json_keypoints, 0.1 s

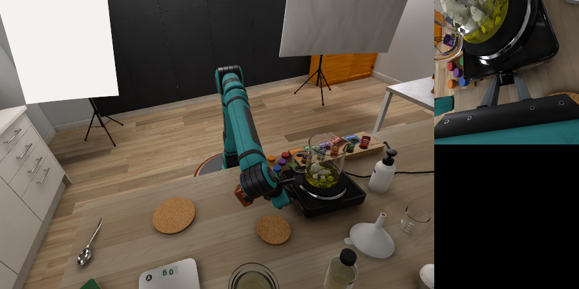R 684 -1 949, -22 60 -77, 95 -5 -32, 32. Base. Camera 1167 -327 1603, -79 17 -59, 28 95 -12
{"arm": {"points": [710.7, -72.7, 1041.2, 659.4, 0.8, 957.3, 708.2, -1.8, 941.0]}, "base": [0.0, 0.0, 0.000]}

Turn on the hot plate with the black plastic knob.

{"arm": {"points": [691.5, -71.6, 1045.6, 672.8, 0.3, 950.9, 692.8, -0.7, 948.3]}, "base": [0.1, 0.2, 0.000]}
